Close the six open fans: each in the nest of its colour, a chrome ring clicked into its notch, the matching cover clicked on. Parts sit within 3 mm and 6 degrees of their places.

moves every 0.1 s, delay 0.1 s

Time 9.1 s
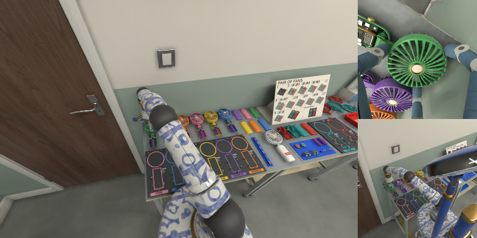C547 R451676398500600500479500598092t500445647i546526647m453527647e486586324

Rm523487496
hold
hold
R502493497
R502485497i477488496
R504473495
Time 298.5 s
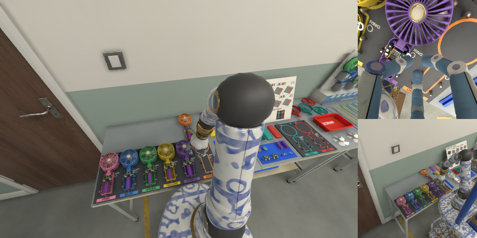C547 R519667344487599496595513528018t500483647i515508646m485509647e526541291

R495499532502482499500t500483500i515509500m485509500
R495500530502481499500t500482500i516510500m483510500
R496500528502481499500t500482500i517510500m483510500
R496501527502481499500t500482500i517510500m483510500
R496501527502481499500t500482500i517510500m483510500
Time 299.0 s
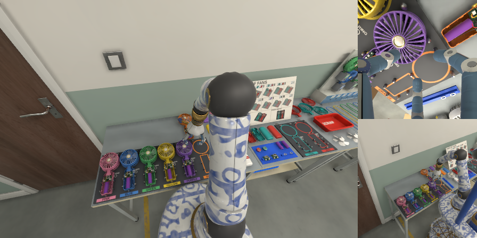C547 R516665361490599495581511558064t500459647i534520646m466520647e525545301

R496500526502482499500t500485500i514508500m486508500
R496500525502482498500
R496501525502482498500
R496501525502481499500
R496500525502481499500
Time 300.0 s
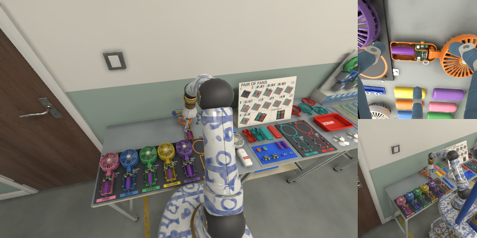C547 R511665391497600496523504597106t500439647i553530646m447531647e523560320

R495501529502481499500
R495502531502482499500
R495503530502483499500
R496506522502486499500
R498508512502490499500
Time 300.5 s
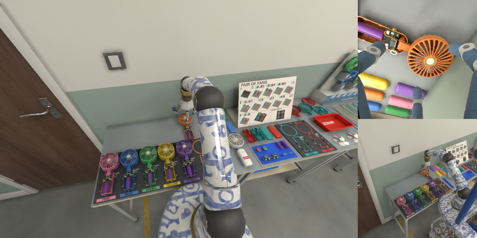C547 R508666408500600498489502599106t500439647i553530646m447531647e523572330

R499506504
hold
hold
R501500498
hold
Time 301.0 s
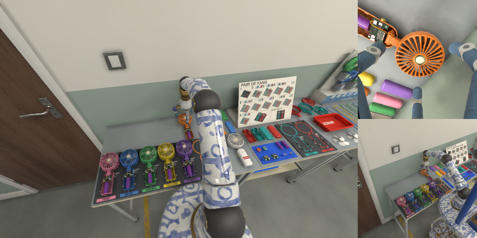C547 R508668412501600500480500598106t500439647i553530646m447531647e522576333

hold
R500504500
R500509502
R500513502
R500515500500499501500
R500514499
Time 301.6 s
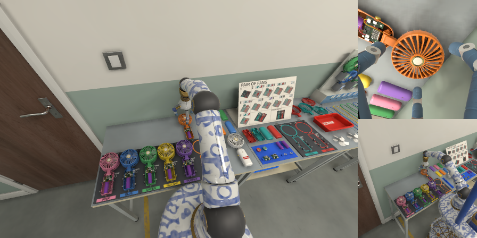C547 R508671414501600500480500598106t500439647i553530646m447531647e522579334

R500511498
hold
hold
R501500497
Rt500508500i495497500m504498500
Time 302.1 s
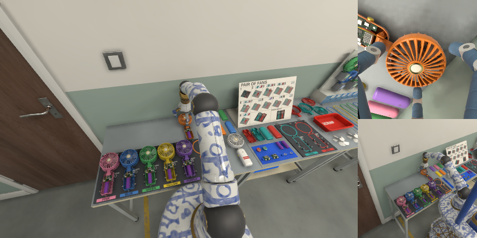C547 R507676414500600500479500598106t500439647i553530646m447531647e522582336

hold
Rm504498500
Rt500497500i495497500m504497500
Rt500495500i495497500m504497500
hold
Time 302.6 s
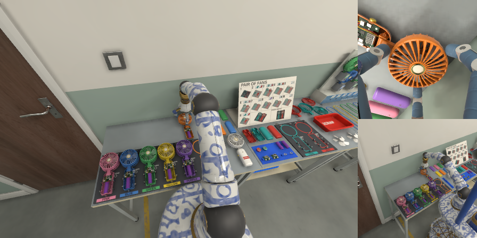C547 R507676414500600500479500598095t500444647i547527646m451528647e522582336

Rt500503500i495497500m505498500
Rt500511500i487493499m513493499
Rt500518499i479488497m521488497
Rt500517498i478488496m523488496
hold
Rm522488497
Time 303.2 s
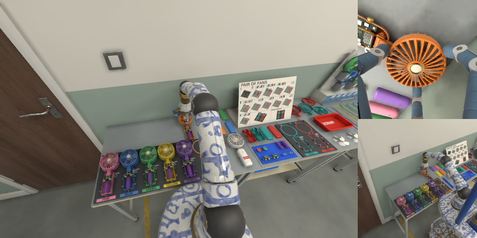C547 R507676414500600500479500598090t500445647i544525647m454526646e522582336

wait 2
R500493498
R501484497
R502472494
R504464488
R511467475
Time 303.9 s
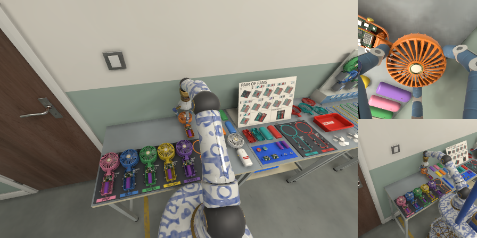C547 R508669414500600500479500598090t500445646i544525647m454526646e522578334

R517478460e512472482
R521488451
R522496448
R522500447
R522501447i478489496
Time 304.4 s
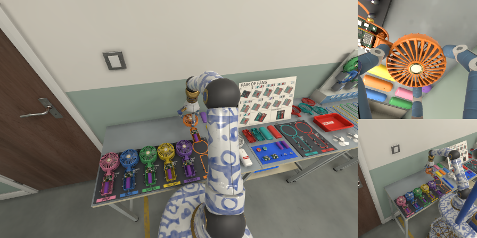C547 R516659394500600501479499598090t500445646i544525647m454526646e529557317

R523501447
R522501448
R519506453
R517513459
R511517475
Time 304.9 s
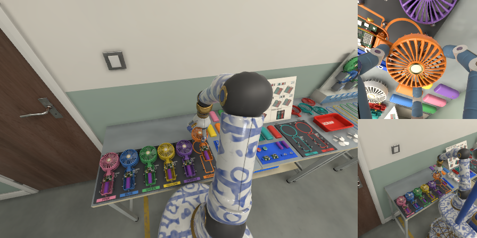C547 R527659369500600501479499598090t500445646i544525647m454526646e533544299

R504516490
R501510497
hold
hold
hold
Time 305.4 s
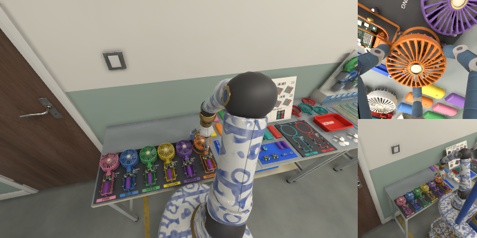C547 R531666360500600500479500598090t500445646i544525647m454526646e534544299

R499505501
R499510502
R499513501500500501500
R499514500
R500512499
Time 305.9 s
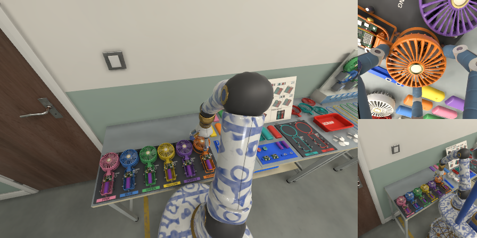C547 R530670361500600500479500598090t500445646i544525647m454526646e534546302

R501510499500499500500t500512499i483492497m517491498
Rt500504500i494497500m506497500
R500502499500500500500t500499500i501500500m499500500
Rt500499500i501501500m499501500
Rt500498500i501501500m499501500
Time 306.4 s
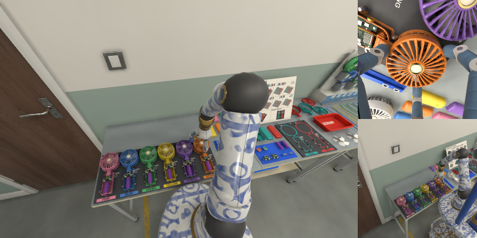C547 R530674361500600500479500598092t500444646i545526647m453527646e534548305

Rt500498500i502501500m498501500
Rt500495500i506504500m496503500
Ri506504500
Rt500498500i505503500m497502500
hold
Rt500501500
hold
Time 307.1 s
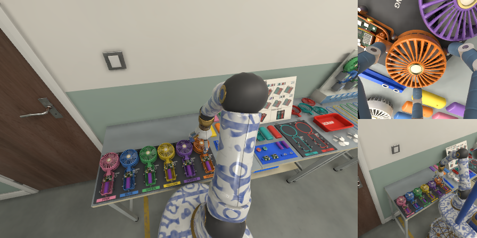C547 R530674361500600500479500598104t500440646i552530647m448530646e534548305

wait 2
R501493498
R503486498500501500500
R508486498498508501500
R512491499497514503500t500503500i498499500m503498500
R514495499496517503500t500509500i493496500m507496500
